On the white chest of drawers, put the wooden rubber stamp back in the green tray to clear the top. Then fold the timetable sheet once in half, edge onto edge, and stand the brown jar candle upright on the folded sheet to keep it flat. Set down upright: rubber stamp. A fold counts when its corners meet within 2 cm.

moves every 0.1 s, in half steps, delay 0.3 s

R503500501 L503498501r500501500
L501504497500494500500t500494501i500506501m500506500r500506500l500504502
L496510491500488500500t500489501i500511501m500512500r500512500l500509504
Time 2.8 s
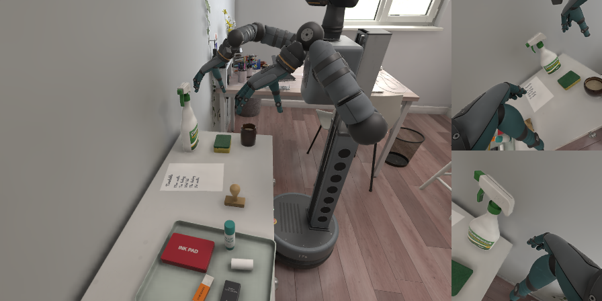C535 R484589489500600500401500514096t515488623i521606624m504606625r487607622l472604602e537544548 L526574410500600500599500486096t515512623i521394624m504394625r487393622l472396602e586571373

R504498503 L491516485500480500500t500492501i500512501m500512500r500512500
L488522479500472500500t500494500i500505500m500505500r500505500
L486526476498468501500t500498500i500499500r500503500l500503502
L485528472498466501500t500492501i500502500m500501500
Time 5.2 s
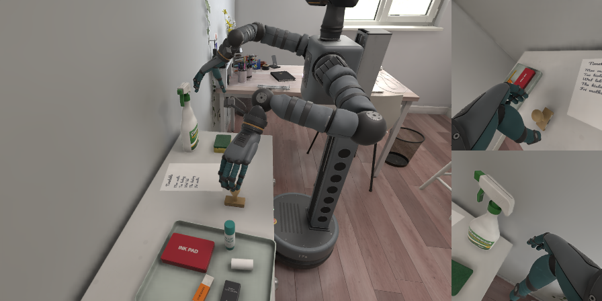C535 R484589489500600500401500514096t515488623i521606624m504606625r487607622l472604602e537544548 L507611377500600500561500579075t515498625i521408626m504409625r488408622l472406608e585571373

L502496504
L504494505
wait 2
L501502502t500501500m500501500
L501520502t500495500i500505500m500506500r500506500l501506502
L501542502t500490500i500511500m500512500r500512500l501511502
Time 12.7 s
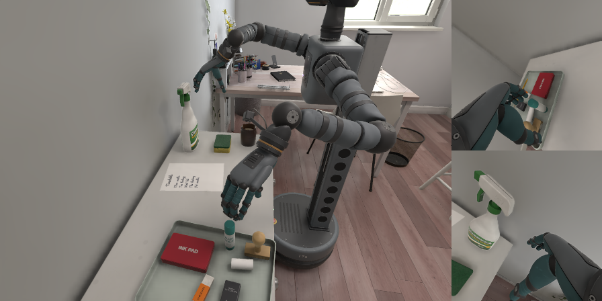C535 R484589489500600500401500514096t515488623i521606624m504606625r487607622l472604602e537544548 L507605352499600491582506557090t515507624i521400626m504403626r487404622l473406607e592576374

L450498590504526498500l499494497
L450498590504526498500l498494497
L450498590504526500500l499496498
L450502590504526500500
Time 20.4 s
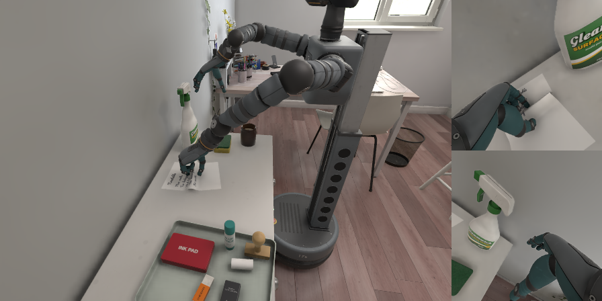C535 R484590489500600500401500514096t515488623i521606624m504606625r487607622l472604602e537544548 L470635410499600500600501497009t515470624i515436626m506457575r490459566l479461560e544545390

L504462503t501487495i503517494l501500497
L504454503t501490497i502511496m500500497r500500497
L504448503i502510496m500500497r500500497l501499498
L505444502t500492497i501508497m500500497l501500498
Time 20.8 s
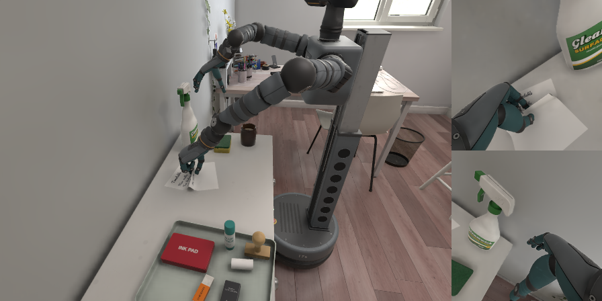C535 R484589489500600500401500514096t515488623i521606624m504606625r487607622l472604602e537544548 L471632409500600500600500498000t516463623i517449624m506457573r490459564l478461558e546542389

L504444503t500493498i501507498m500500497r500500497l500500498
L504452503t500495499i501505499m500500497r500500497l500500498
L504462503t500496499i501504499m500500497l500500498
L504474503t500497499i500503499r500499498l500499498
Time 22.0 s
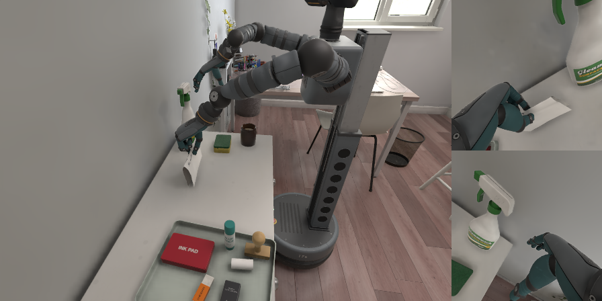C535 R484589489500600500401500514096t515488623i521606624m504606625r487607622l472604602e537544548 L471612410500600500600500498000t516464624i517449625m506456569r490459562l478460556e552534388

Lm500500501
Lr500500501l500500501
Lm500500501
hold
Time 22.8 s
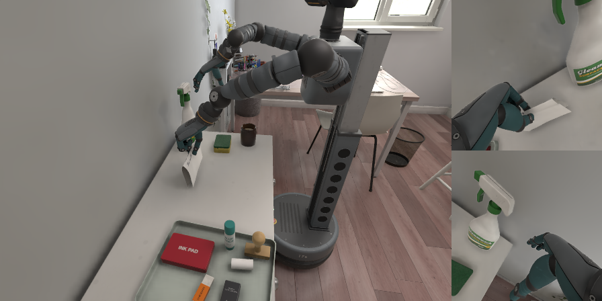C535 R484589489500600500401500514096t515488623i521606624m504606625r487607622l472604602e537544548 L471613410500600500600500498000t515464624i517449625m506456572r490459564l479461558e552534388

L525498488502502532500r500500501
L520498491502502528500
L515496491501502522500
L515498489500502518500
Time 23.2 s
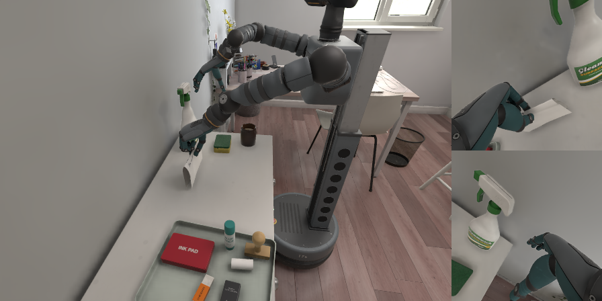C535 R484589489500600500401500514096t515488623i521606624m504606625r487607622l472604602e537544548 L474612407483599501599517497000t515464624i517449625m506456573r490459564l479461558e564543378

L514500498500502520500e556636487
L522502499501504526500e564646505
L530506484501502530500
L528506485503502534500
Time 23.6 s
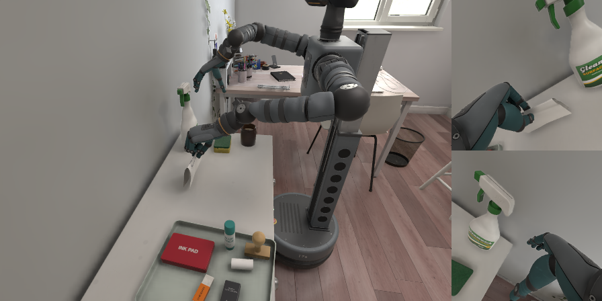C535 R484589489500600500401500514096t515488623i521606624m504606625r487607622l472604602e537544548 L476612406467594503594534495000t515464624i517449625m506456573r490459565l479461558e576567373

L527514487503500534500
L530530488503500534500
L536544492503500534500
L538552496502500528500
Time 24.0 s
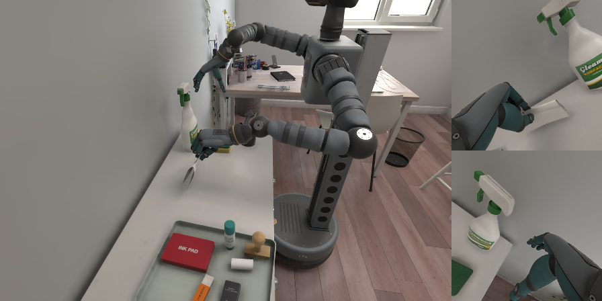C535 R484589489500600500401500514096t515488623i521606624m504606625r487607622l472604602e537544548 L480613403445584504583555494000t515464624i517449625m506456573r490459565l479461558e592590379

L535556499500500520500
L533556500501500511500
L533552500
L529540500
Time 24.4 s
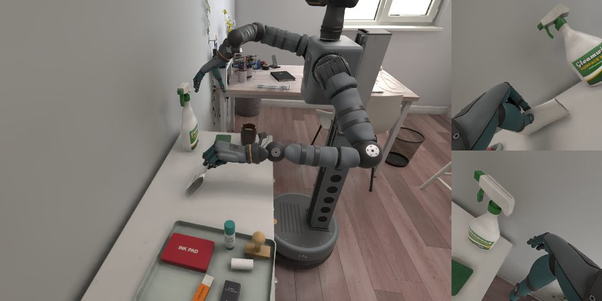C535 R484589489500600500401500514096t515488623i521606624m504606625r487607622l472604602e537544548 L487622401428569505569573495000t515464624i517449625m506456573r490459565l479461558e605604391

L520526500
L510512502
hold
hold
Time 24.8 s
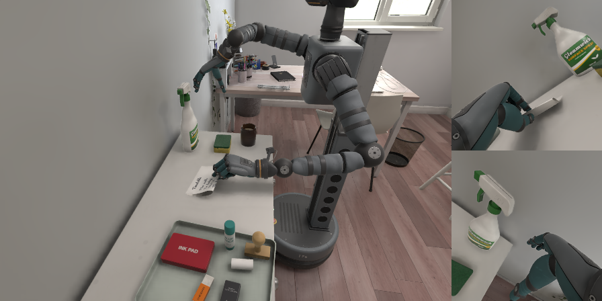C535 R484589489500600500401500514096t515488623i521606624m504606625r487607622l472604602e537544548 L493632401425566505566575495000t515464624i517449625m506456573r490459565l479461558e610606395

hold
hold
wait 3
L502486499499500487500i500499500l500500501
L502478499498500472500t500507501i499491502
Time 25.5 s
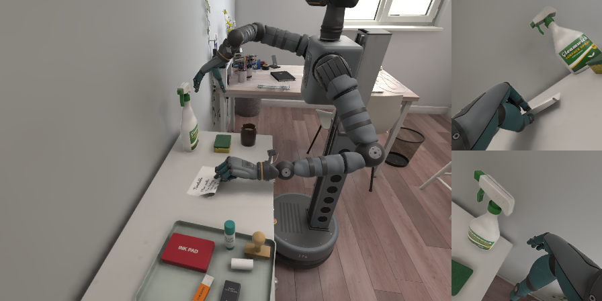C535 R484589489500600500401500514096t515488623i521606624m504606625r487607622l472604602e537544548 L493634401426567505567575495000t515464624i517449625m506456573r490459565l479461558e610606395

L505480502498500468500t500519501i498479502m500500501
L507488501497500466500t500523500i498472501r500500501
L507492501497500466500t500518499i499475498
L510494502498500468500i500489497
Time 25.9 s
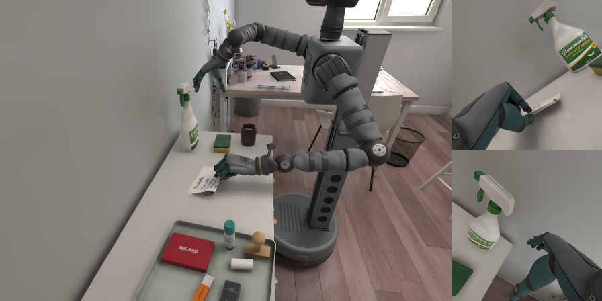C535 R484589489500600500401500514096t515488623i521606624m504606625r487607622l472604602e537544548 L494631401438578504578562495006t515471625i516442627m506456574r490459565l478461559e608599388

L514500502498500468500i500493498
L515502499495500467500
L507494501495500467500e453450476
L495486504497500466500e442458481
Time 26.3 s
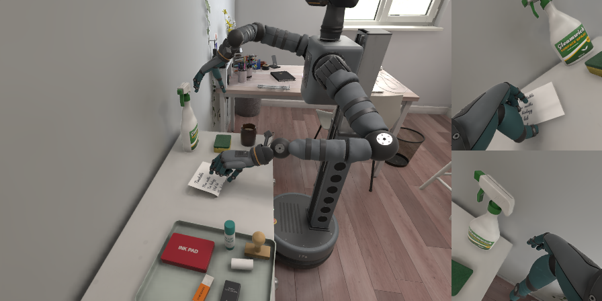C535 R484589489500600500401500514096t515488623i521606624m504606625r487607622l472604602e537544548 L497631400460592503591540494035t515488624i515420626m506456574r490459566l478461559e602585378

L478486504497500466500e419448483
L463492506498502468500e399426488
L459504506499500474500
L461514503499500483500
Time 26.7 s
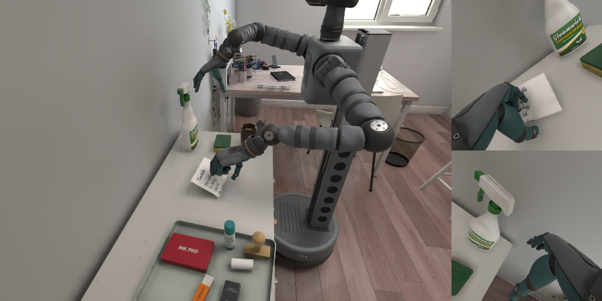C535 R484589489500600500401500514096t515488623i521606624m504606625r487607622l472604602e537544548 L497630401482598502598518494036t515489624i515418625m506456574r490459566l478461559e594577374

L474520501498500492500
L486522504
L497520504
L503516501
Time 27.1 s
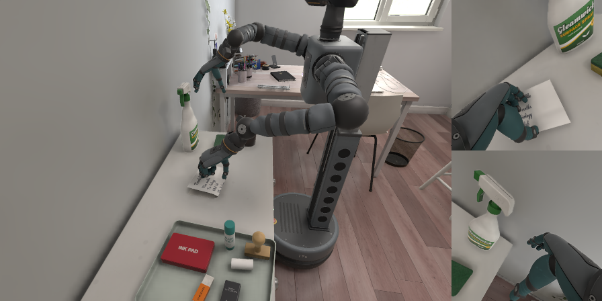C535 R484590489500600500401500514096t515488623i521606624m504606625r487607622l472604602e537544548 L488633401501600500600499493036t515489624i515418625m506456574r490459566l478461559e569558374

L503510501e486484507
L504508500e484484508
hold
Lt501499500
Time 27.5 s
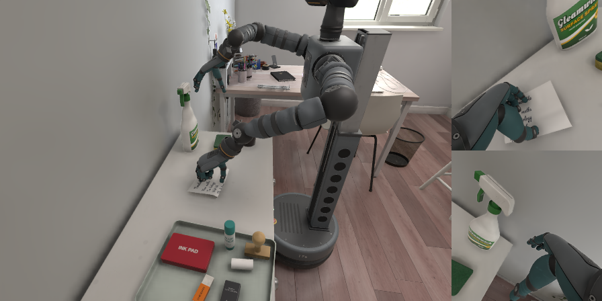C535 R484589489500600500401500514096t515488623i521606624m504606625r487607622l472604602e537544548 L487636401500600501600500493037t514489624i515418625m506456574r490459566l478461559e565555376

hold
Lt501498500i500498500
hold
hold
L504488500t502497501i501497501
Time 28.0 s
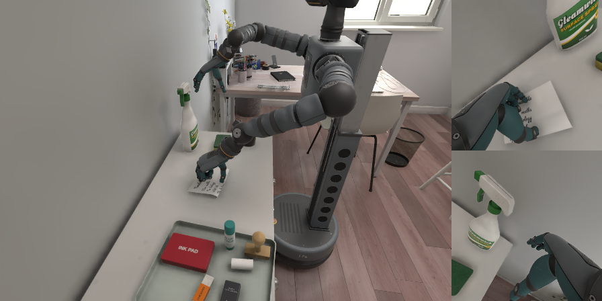C535 R484589489500600500401500514096t515488623i521606624m504606625r487607622l472604602e537544548 L487636401500600501600500493037t514490624i515419625m506456574r490459566l478461559e565554376

L504466500
L505438502t500499500i500500501
L511422508t499501500i499502500
L515418517498510501500
L519426526498520501500i500501499
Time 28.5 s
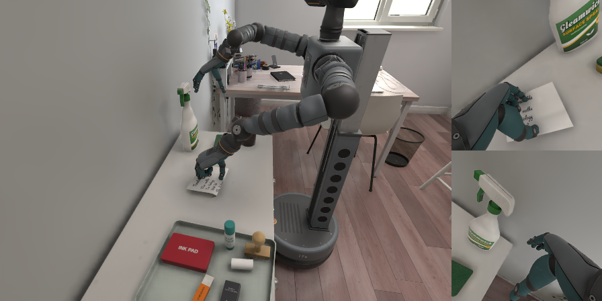C535 R484590489500600500401500514096t515488623i521606624m504606625r487607622l472604602e537544548 L487629401500600500600500493036t516487625i515416626m506456574r490459566l478461559e569556375

L528446540500526500500
L535466552500532500500
L541482558500534500500e504500498
L541490560500534500500e504492498
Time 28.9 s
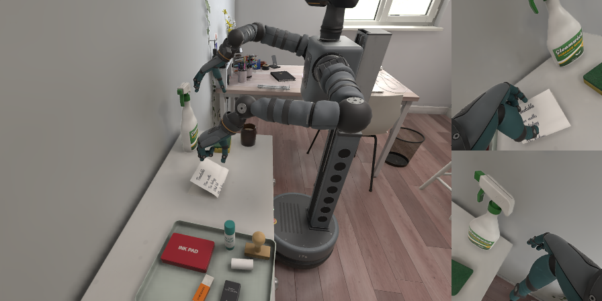C535 R484589489500600500401500514096t515488623i521606624m504606625r487607622l472604602e537544548 L491613407500600500598500480036t515489625i515418625m506456574r490459566l478461559e575564373

L542494562499534498500e496494502
L541494563500534500500
L541496563502534499500
L542498562502534499500
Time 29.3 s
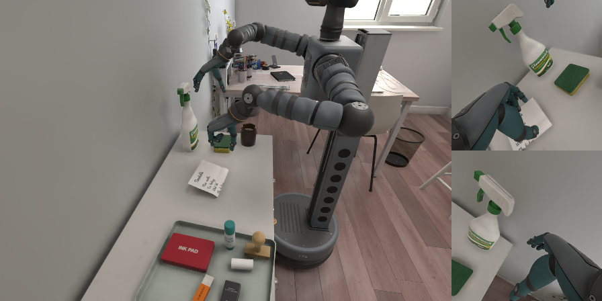C535 R484589489500600500401500514096t515488623i521606624m504606625r487607622l472604602e537544548 L499611420500600499589500455036t515489625i515418625m506456574r490459566l478461559e576565373

L542498562500534500500
L542498562500534500500
L541498563500534500500
L541498563500534500500e467444514
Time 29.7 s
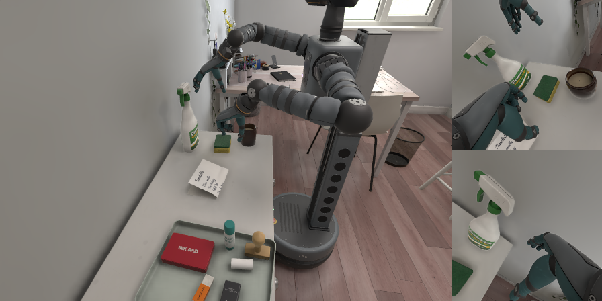C535 R484589489500600500401500514096t515488623i521606624m504606625r487607622l472604602e537544548 L507610434500600500575500433036t515489625i515418625m506456574r490459566l478461559e574561373

L541498563500534500500
L540498561500530500500
L540500561500520500500
L541504560502510499500
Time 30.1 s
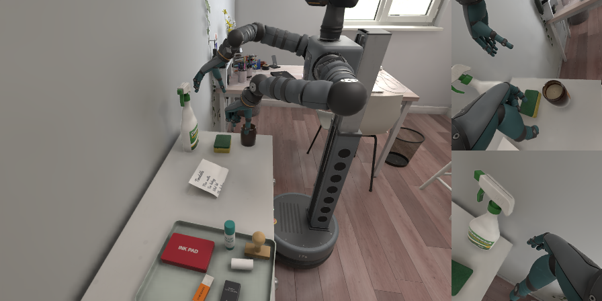C535 R484590489500600500401500514096t515488623i521606624m504606625r487607622l472604602e537544548 L516610448500600499554499416036t515489625i515418625m506456574r490459566l478461559e567549376

L535508550
L523510535
L513508518
hold
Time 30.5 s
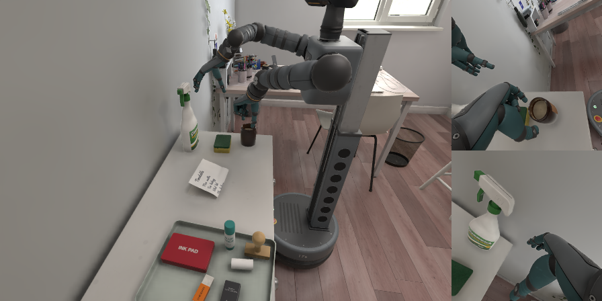C535 R484589489500600500401500514096t515488623i521606624m504606625r487607622l472604602e537544548 L523611461500600499546499411036t515489625i515418625m506456574r490459566l478461559e559539382

hold
L503498501
hold
Lt500503500i501496501m500500504r500501501
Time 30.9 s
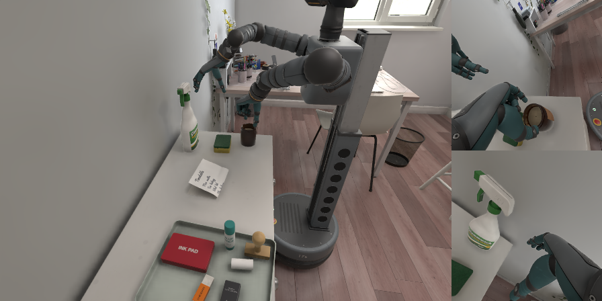C535 R484589489500600500401500514096t515488623i521606624m504606625r487607622l472604602e537544548 L525612463500600500546500411036t515489625i515418625m506456574r490459566l478461559e557538384

Lt500510500i502491501m499497520r500503512l501502505
Lt500518500i504483500m498476542r498491538l501499526
Lt500519498i505484499m498446544r496458553l497476546
Lt500514498m499448528r496432539l492440538
Li502493498m500464508r499444515l492439515
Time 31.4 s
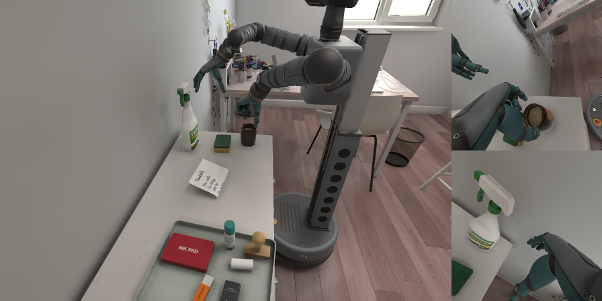C535 R484589489500600500401500514096t515488623i521606624m504606625r487607622l472604602e537544548 L525612463500600500546500411053t515499625i517408626m505452598r490462583l480464568e557538384

Li501496499m500483500r502476501l497464497
Lr501492498l500485494
hold
hold
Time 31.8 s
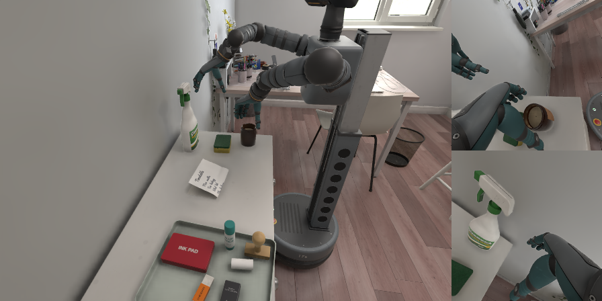C535 R484589489500600500401500514096t515488623i521606624m504606625r487607622l472604602e537544548 L525612463500600500546500411096t515512623i521395624m504398626r487397623l472402605e557538384

hold
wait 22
L502528504
L500556504
L499562503
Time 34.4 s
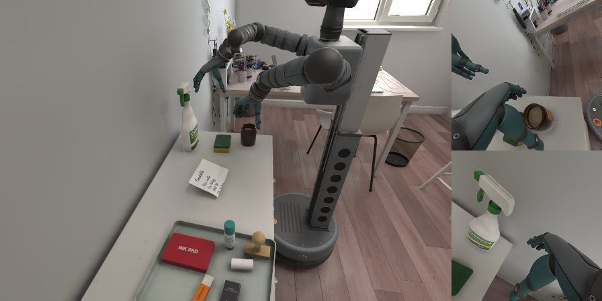C535 R484589489500600500401500514096t515488623i521606624m504606625r487607622l472604602e537544548 L525612463500600500546500411096t515512623i521394624m504394625r487393621l472396602e557538384

L499552503
L501530502
hold
hold
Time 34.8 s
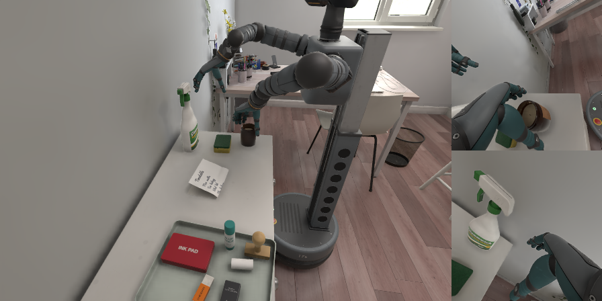C535 R484589489500600500401500514096t515488623i521606624m504606625r487607622l472604602e537544548 L524623463500600500546499411096t515512623i521394624m504394625r487393621l472396602e550543386

hold
hold
hold
L504500503
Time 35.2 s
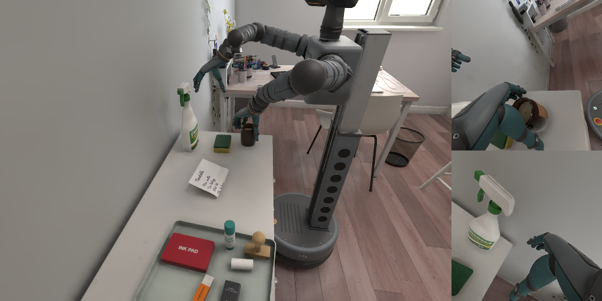C535 R484589489500600500401500514096t515488623i521606624m504606625r487607622l472604602e537544548 L524626463500600500546500411096t515512623i521394624m504394625r487393621l472396602e550544386

L504502503
hold
L503500501
hold
hold
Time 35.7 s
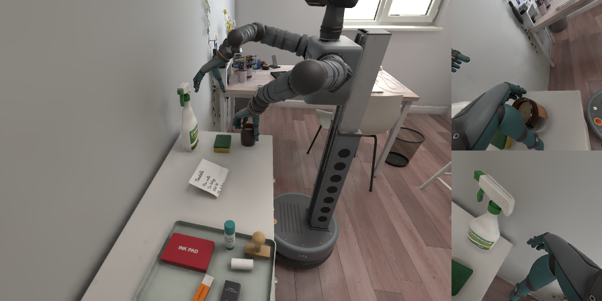C535 R484589489500600500401500514096t515488623i521606624m504606625r487607622l472604602e537544548 L524626463500600500546500411096t515512623i521394624m504394625r487393621l472396602e550544386

L503500501500502500500t500491501i500508501m500504500r500505500l500503502
L503502501t500485501i500513501m500510500r500511500l500507504
Lt500485501i500514501m500512500r500513500l500508504
Lt500487500i500512500m500512500r500513500l500509504
Lt500487500i500512500m500512500r500513500l500509503
Lt500486500i500511500m500512500r500513500l500508502
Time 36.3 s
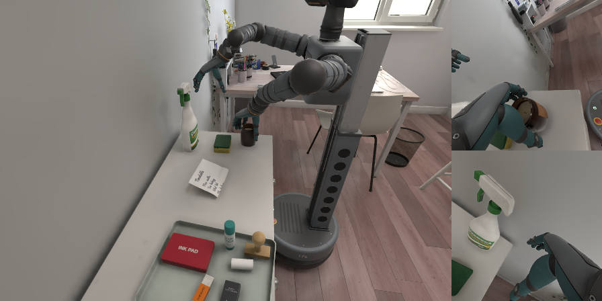C535 R484589489500600500401500514096t515488623i521606624m504606625r487607622l472604602e537544548 L524626463500600500545500411083t515501624i521405625m504401625r487402621l472401605e550544386

Lt500499500i500511500m500512500r500512500l501510501
Li499500500m500512500r500506500l500513500
Lt501492500i500502500m500499500r500501500l500505500
L503496501t501476498i500505499m500498499
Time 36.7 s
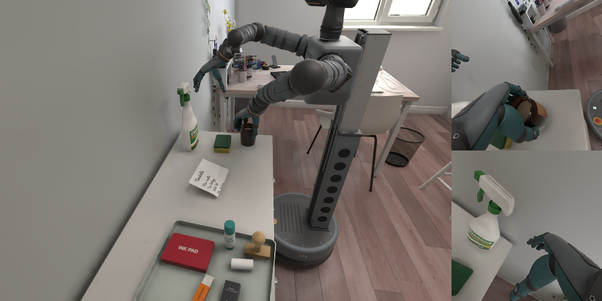C535 R484589489500600500401500514096t515488623i521606624m504606625r487607622l472604602e537544548 L524626463500600500545500411059t515490624i521417626m504415625r487418621l472412609e550544386

L504478503t502465494i500513498m500502498
L502456504t502468494i499517498m500508498
L501438502i499521497m501512498r500505500l500501500
L503432501i499521497m501513498l500502500
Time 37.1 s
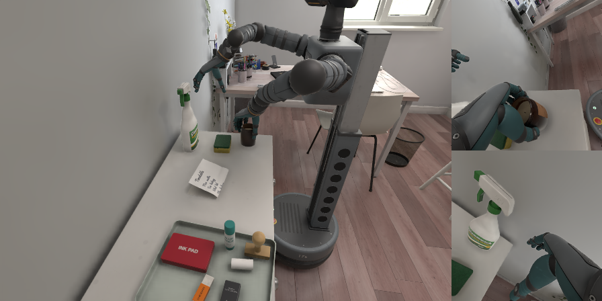C535 R484589489500600500401500514096t515488623i521606624m504606625r487607622l472604602e537544548 L524626463500600500545500411057t515488625i521416626m504415626r487421621l472419609e550543386

L504456503r501505499
L504486503500500500500r501505499
hold
Lt500470493
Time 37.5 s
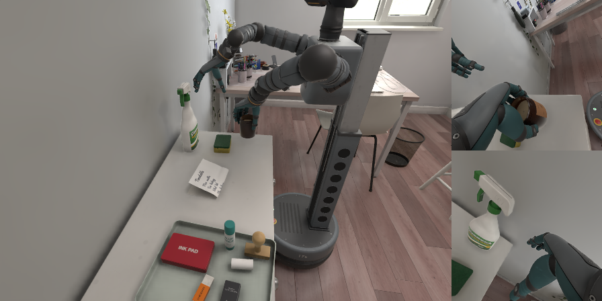C535 R484589489500600500401500514096t515488623i521606624m504606625r487607622l472604602e537544548 L524613463500600500545500411055t516487625i522417625m504415625r487422622l472420609e556534386

hold
hold
L488496479500492500500
L472496455500482500500
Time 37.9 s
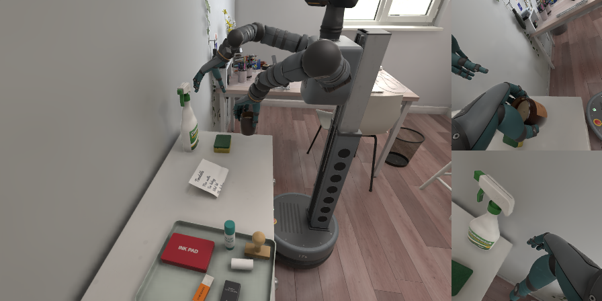C535 R484589489500600500401500514096t515488623i521606624m504606625r487607622l472604602e537544548 L524613463500600500545500411055t516487625i522417625m504416625r487422621l472421609e556534386

L464496442500476500500
L459494435500474500500
L453494429498472501500
L450494422498468501500
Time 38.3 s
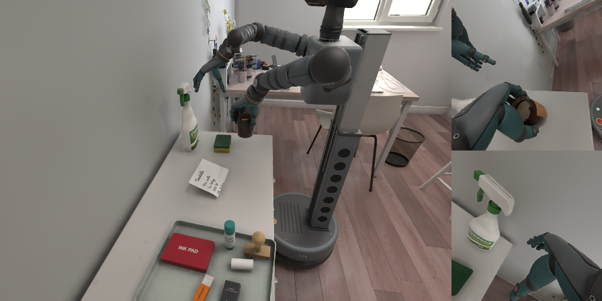C535 R484589489500600500401500514096t515488623i521606624m504606625r487607622l472604602e537544548 L518612454500600500555500417055t515487624i522417625m504416625r487422621l472421609e562539381

L448494418498468501500
L447492416498468501500e523542487
L447492415498466501500e513532494
L447492415498466501500e505518497
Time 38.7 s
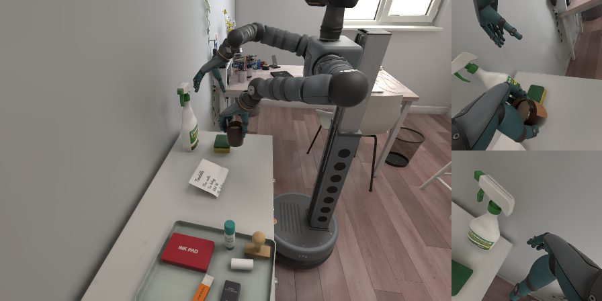C535 R484589489500600500401500514096t515488623i521606624m504606625r487607622l472604602e537544548 L507612437500600500573500432055t515487624i522417625m504416625r487422621l472421609e571551375

L449494416498466501500e498498501
L451496419498470501500e493474503
L456502426499480503500e482464509
L461512436499490503500e478466510
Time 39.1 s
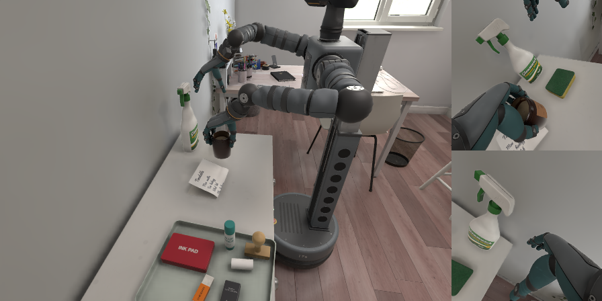C535 R484589489500600500401500514096t515488623i521606624m504606625r487607622l472604602e537544548 L494611418501600501588500453055t515487624i522417625m504416625r487422621l472421609e573555374

L477530460e474482510
L493544486498500501500
L501544497
L503538501
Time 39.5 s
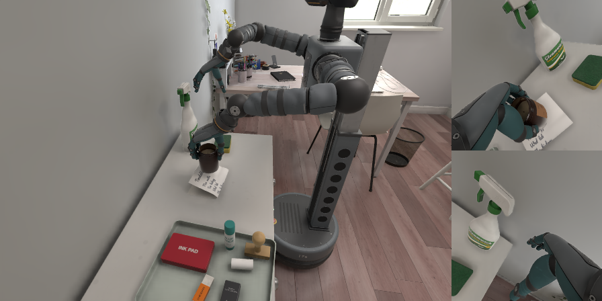C535 R484589489500600500401500514096t515488623i521606624m504606625r487607622l472604602e537544548 L486615404500600501592500462055t515487624i522418625m504416625r487422621l472421609e569550375

L505528502
L506518504
L504508503
L505500502
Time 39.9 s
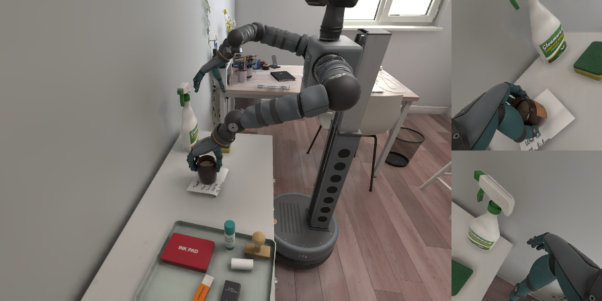C535 R484589489500600500401500514096t515488623i521606624m504606625r487607622l472604602e537544548 L485625403500600500592500461055t515487624i522418625m504416625r487422621l472421609e566550376

Lt500469493m501510498
hold
L505500502t499476496i499514499m501508499r501503500
Lt500492500i499505500m500503500r500501500
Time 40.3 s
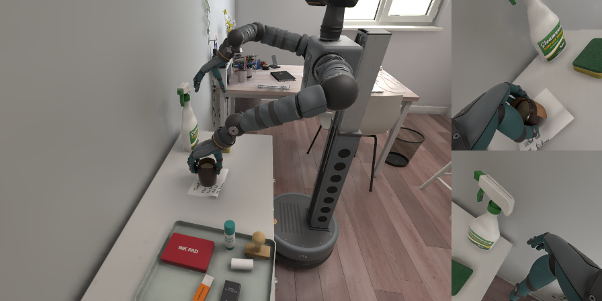C535 R484589489500600500401500514096t515488623i521606624m504606625r487607622l472604602e537544548 L485626404500600500592500461055t515487624i522418625m504416625r487423621l472421609e565550377

L504498500t500501500i500499500m500499500r500499500l500499500
L504496500i500499500m500499500r500499500l500498500
L505490502t500501500i500498500m500498500r500498500l500497500
L504472503t500501500i500498500m500498500r500497500l500497500
L504450503t500506500i500494500m500494500r500493500l500493500
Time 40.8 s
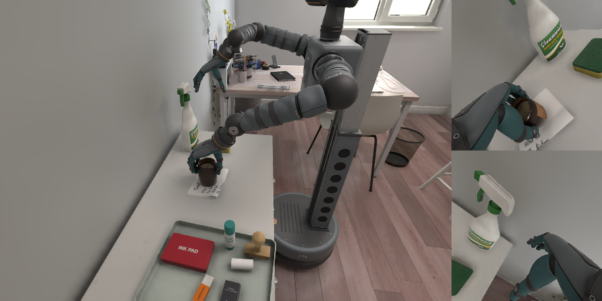C535 R484589489500600500401500514096t515488623i521606624m504606625r487607622l472604602e537544548 L485626403500600500592500461059t515490625i522417625m504415625r487422621l472421609e565550377

L506430504t500512499i500490500m500490500r500486500l500487498
L512418501t500515500i499486500m500486500r500485500l500485496
L528416498t500515499i499485499m500485500r500482500l500486494e534560484
L545420497t500511499r500489500l500490495e534612488
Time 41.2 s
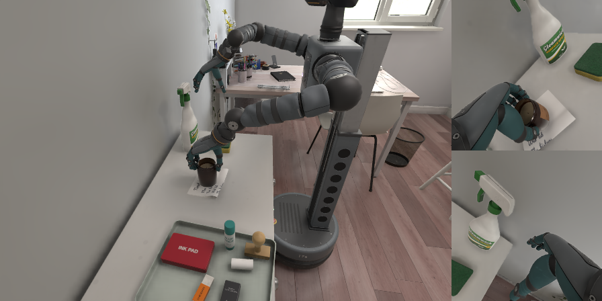C535 R484589489500600500401500514096t515488623i521606624m504606625r487607622l472604602e537544548 L485618403500600500592500461067t515494625i522412626m504410625r487416622l472414609e569550375

L558434492r500493500e525618502
L568452490r500496500
L560468492
L546476494
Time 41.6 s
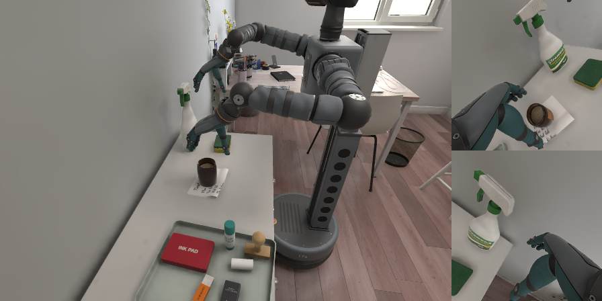C535 R484589489500600500401500514096t515488623i521606624m504606625r487607622l472604602e537544548 L491600403499600500592501462096t515512623i521395624m504394625r487397622l472398603e576571374

L527486496
L511496499
hold
hold
